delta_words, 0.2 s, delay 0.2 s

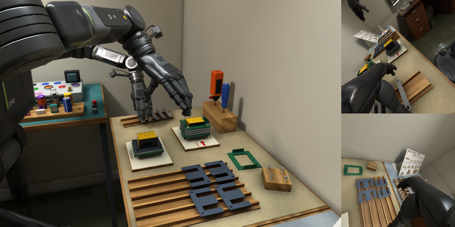R -3 262 612, 4 100 -2, 84 -4 -53, 96, tips 15 -25 117, 21 93 126, 4 99 125, -13 117 116, -29 114 95. L -141 485 1041, 3 100 -7, -31 8 95, 96, tips 15 20 119, 21 -113 120, 4 -99 125, -13 -114 118, -28 -111 98. Base. Camera 529, 0 42 91, 100 0 0

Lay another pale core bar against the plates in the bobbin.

R right 0t500500500r500501500l500500500 L right 2 down 19 away 1 tipaway 0t500500500i500500500m500500500r500500500l500499500 B500500500
